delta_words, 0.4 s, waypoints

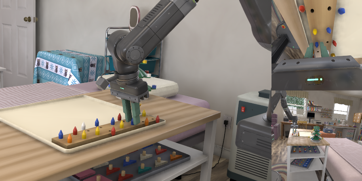R 10 323 1043, 17 97 18, -72 0 69, 22. Base. Camera 1158, 1 22 97, 100 -6 0

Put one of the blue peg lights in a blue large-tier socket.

R up 4 tipaway 0 close 15 B500500500
